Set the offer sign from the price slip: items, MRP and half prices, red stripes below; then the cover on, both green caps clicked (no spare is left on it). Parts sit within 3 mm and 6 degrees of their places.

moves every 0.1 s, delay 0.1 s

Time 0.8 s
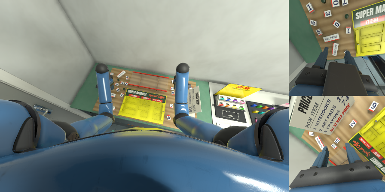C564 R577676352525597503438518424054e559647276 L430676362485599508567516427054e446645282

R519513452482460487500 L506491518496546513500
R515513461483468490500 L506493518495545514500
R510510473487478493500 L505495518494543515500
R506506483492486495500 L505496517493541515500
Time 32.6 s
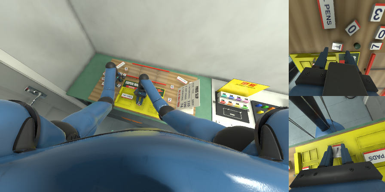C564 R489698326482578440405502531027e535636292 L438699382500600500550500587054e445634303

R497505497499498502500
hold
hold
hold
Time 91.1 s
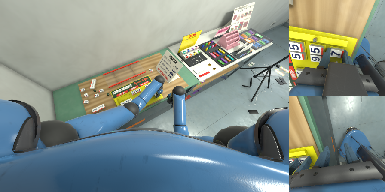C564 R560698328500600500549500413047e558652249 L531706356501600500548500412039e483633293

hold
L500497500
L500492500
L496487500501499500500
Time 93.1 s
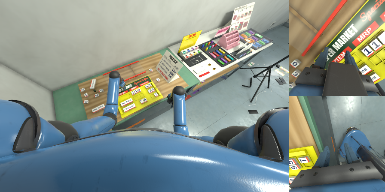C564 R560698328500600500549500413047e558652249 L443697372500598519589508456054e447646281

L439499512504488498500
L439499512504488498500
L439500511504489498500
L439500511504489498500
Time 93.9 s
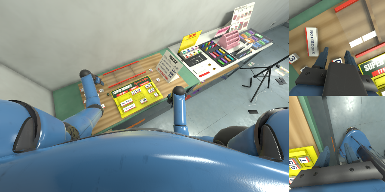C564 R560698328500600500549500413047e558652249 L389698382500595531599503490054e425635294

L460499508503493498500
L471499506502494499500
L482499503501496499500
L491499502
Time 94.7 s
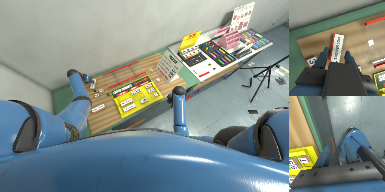C564 R560698328500600500549500413047e558652249 L371698385500594534600500502054e415628300

L500520498
L500522499
L500517500
L500510499
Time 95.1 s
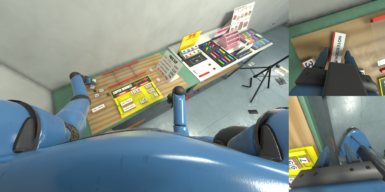C564 R560698328500600500549500413047e558652249 L371706384500594534600500503054e414625302

L500503500500500501476
hold
L501499499
hold
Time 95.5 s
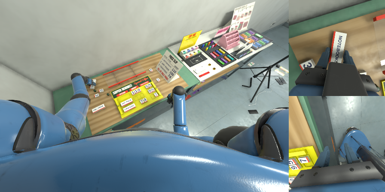C564 R560698328500600500549500413047e558652249 L371707384499594534600500503040e414625302

hold
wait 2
L500493500
L501485500500499499500
L508478497499495498500
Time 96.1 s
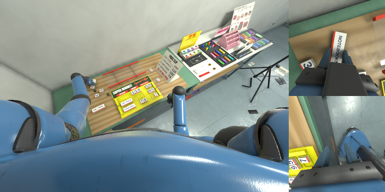C564 R560698328500600500549500413047e558652249 L371705384499594534600500503039e415627300

L517474492498489498500
L533479486495478497500
L547486481493469495500
L557492478493462496500
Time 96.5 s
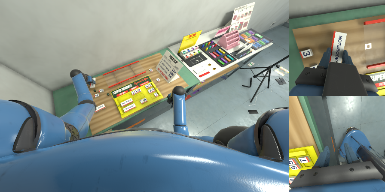C564 R560698328500600500549500413047e558652249 L382696380495596528596497527039e426637293

L562496475493458497500
L563498474494457498500
L563499474494457499500
L563501474495457501500
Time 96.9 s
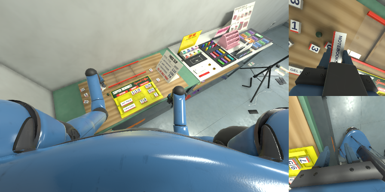C564 R559698328500600500549500413047e558652249 L408693369485598513561499579039e441644284

L563502475497456503500
L563503475498457505500
L561504475499458506500
L555505477500462507500
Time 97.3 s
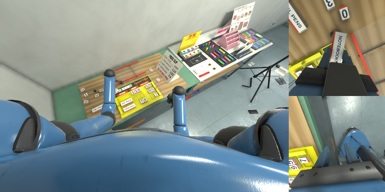C564 R560698328500600500549500413047e558652249 L435694358476597497501503600039e451646281

L548508480500468507500
L537511484500475506500
L526512489500482504500
L515511494500490502500
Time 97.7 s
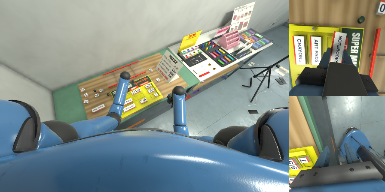C564 R559698328500600500549500413047e558652249 L453697351470595486460501592039e456646281

L507508498500496501500
L502504499
hold
hold
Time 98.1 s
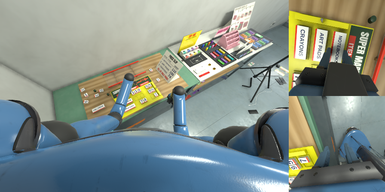C564 R560698328500600500549500413047e558652249 L457701350470594483452500588039e457646281

hold
L500503500501500499500
L500507501
L499508501
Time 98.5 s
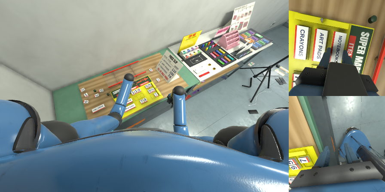C564 R560698328500600500549500413047e558652249 L457702350471594484452500588039e457646281

L500506501
L500505500
L500504499
hold
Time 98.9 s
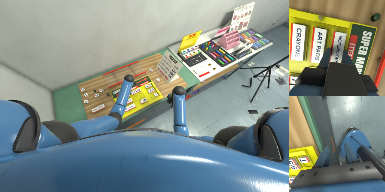C564 R560698328500600500549500413047e558652249 L457705350471594484452500588039e457646281

L500501500
hold
hold
L500501500500500499510
L500501500500500499508
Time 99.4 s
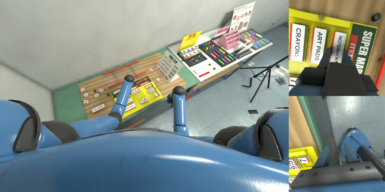C564 R560698328500600500549500413047e558652249 L457705350470594484452500588039e457645282

hold
hold
L500496500
L500491500
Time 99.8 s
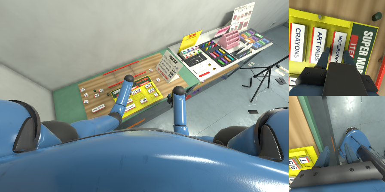C564 R560698328500600500549500413047e558652249 L457705350471594484452500588047e457646281

L496487500501500500500
L488484500501499499500
L475486501501499498507
L459492502502498497500
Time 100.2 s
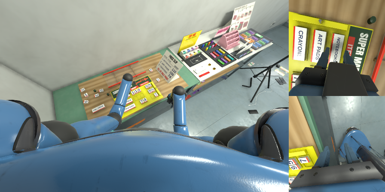C564 R559698328500600500549500413047e558652249 L454700350472595485451499587047e456646280

L447497503503498496500
L440499504504498495500
L438500504504498495500
L437500503503498495500
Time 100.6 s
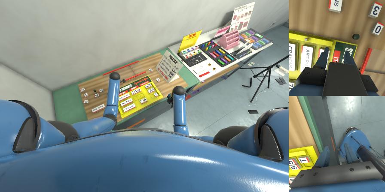C564 R560698328500600500549500413047e558652249 L429698351480597489448499586054e447647278

L437500504503497495500
L437500504504497495500
L437501504504498495500
L437501504503498495500
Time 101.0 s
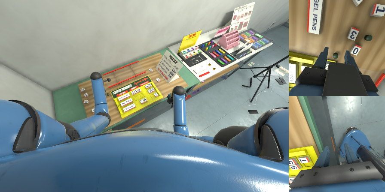C564 R560698328500600500549500413047e558652249 L401698353488599493445499583054e435644283

L439500504503498495500
L441500504504497495500
L448500503503498496500
L458499502502499497500
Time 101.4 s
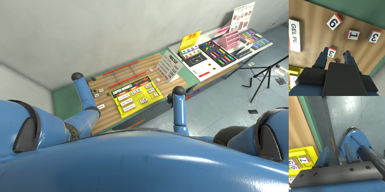C564 R560698328500600500549500413047e558652249 L374699354497600498442500581054e420636290

L470499502502499498500
L481499502502499499500
L490499501
hold
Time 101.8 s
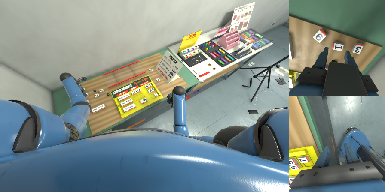C564 R560698328500600500549500413047e558652249 L363699355500600500441500580054e413631293

hold
hold
hold
L501511499
L502521498
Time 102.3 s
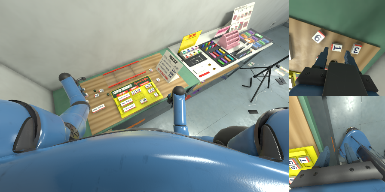C564 R560698328500600500549500413047e558652249 L362699355500600501441499580054e413631293

L501522499
L500517500
L500510500
L500503500500500500476
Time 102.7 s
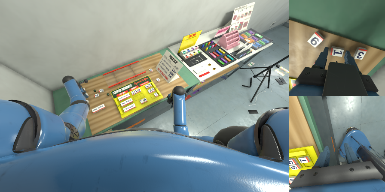C564 R560698328500600500549500413047e558652249 L363708354500600500441500580054e412630294

hold
hold
hold
hold
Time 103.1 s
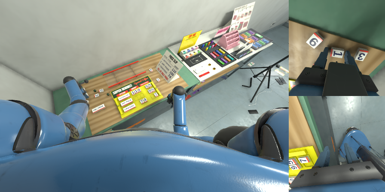C564 R560698328500600500549500413047e558652249 L363708354500600500441500580045e412629295

hold
L500499500
L500493500
L502485500
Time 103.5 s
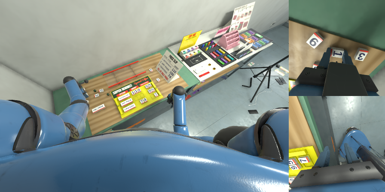C564 R560698328500600500549500413047e558652249 L363708354500600500441500580039e412630294

L508479499
L518477498
L535482497500501500500
L550490496
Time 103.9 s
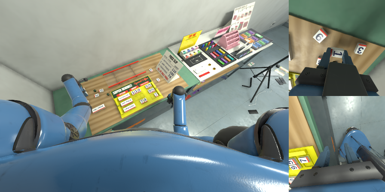C564 R560698328500600500549500413047e558652249 L368699354499600501441499581039e419636290

L560496496499502499500
L565499496499502499500
L567501495500502500500
L567501495500502500500
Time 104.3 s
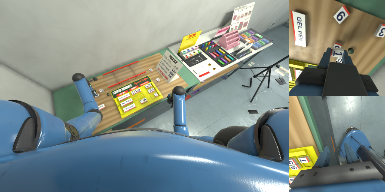C564 R560698328500600500549500413047e558652249 L395697352499600500443499582039e434645280

L567501495500502499500
L567501495500502499500
L567500495500503499500
L567500495
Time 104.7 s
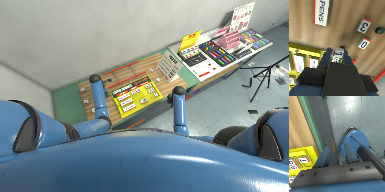C564 R560698328500600500549500413047e558652249 L424697351499600501446499584039e445649272

L567501495499502499500
L567501495499502499500
L567500496500502499500
L565500495500502499500
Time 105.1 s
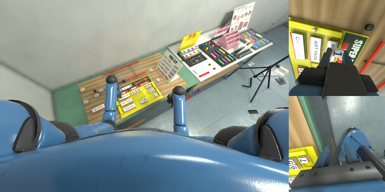C564 R560698328500600500549500413047e558652249 L453697349499600500449500586039e452650269

L559502496500502499500
L551504497
L539507497500501499500
L528509498
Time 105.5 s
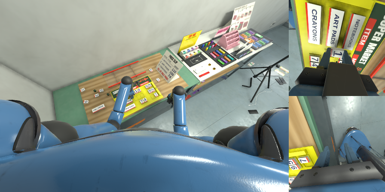C564 R559698328500600500549500413047e558652249 L475698347500600500451500587039e455649270

L516509499500501500500
L507507499
L502504500
hold
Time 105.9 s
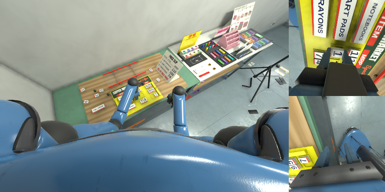C564 R560698328500600500549500413047e558652249 L483702347500600500452500588039e458649271

hold
hold
L500503500
L500507501501500499500
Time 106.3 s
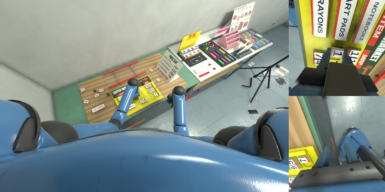C564 R560698328500600500549500413047e558652249 L483703347500600500452500588039e458649271

L500508501
L500507500
L500506499
L500504499
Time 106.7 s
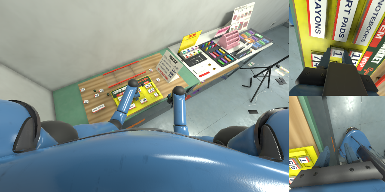C564 R560698328500600500549500413047e558652249 L483706347501600501452500588039e458649271

L500502500
hold
hold
L500500500500500500510
L500500500500500500508
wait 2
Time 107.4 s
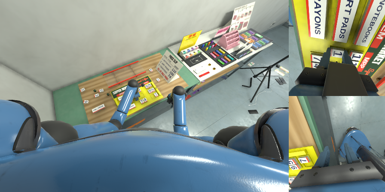C564 R560698328500600500549500413047e558652249 L483706347501600500452500588043e458649271

hold
L500500500
L500497500
L500492500
L496487499500502500500
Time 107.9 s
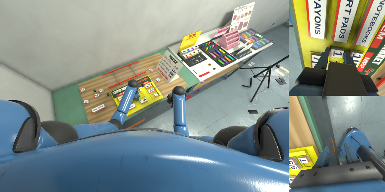C564 R560698328500600500549500413047e558652249 L483706347501600501452500588047e458649271

L489484499500506500500
L476485498500512500507
L461491497500520501500
L450496496500526501500
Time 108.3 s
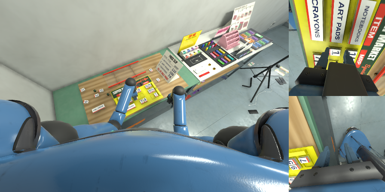C564 R559698328500600500549500413047e558652249 L475699346501600501465500594047e454650268

L443499495500529500500
L440500495500530500500
L440500495500531501500
L440500496500532501500
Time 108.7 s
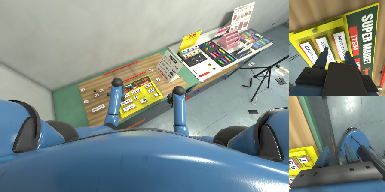C564 R560698328500600500549500413047e558652249 L450699344501600501508499600054e450651264

L440500495500531501500
L440500495500531501500
L439500496500531501500
L439500496500531501500
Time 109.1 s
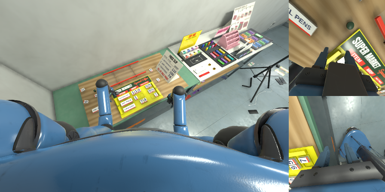C564 R560698328500600500549500413047e558652249 L427699342501600501548499588054e446650265

L439500495500532502500
L440499496500532502500
L440499496500531501500
L440500496500530501500
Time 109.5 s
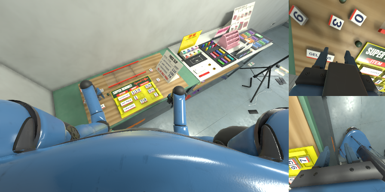C564 R560698328500600500549500413047e558652249 L397699339501600501587499550054e436648271

L443500496500529501500
L450499496500526501500
L459499497500521501500
L470499498499515501500
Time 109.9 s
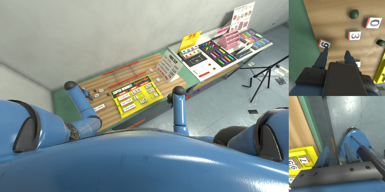C564 R560698328500600500549500413047e558652249 L374699337501600501599499511054e425644277

L481499499500510501500
L490499500500505501500
L496499500500502501500
hold
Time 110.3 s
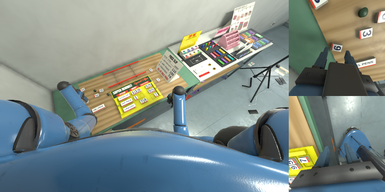C564 R560698328500600500549500413047e558652249 L366699337500600500600500498054e421642279

hold
hold
L501511500
L501521499
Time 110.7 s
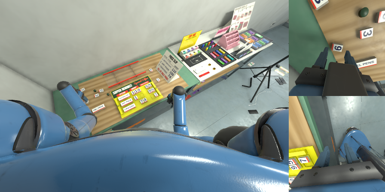C564 R560698328500600500549500413047e558652249 L366701337500600500600500498054e421642279

L501522499500501500500
L500517500
L500509500500500500500
L500503500500500500476
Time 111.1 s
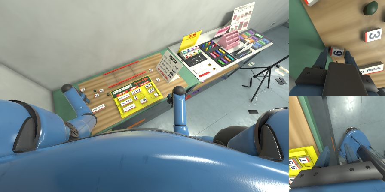C564 R560698328500600500549500413047e558652249 L367708337500600500600500497054e421642279

hold
hold
hold
hold
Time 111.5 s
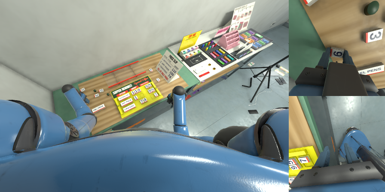C564 R560698328500600500549500413047e558652249 L367709337500600500600500497039e421642279

hold
L500498500
L500492500
L502486500500499500500
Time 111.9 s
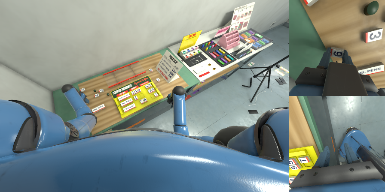C564 R560698328500600500549500413047e558652249 L367707337500600500600500497039e421642279

L508479500500496500500
L516476501500492500500
L531482503500485500500
L546491505500478499500
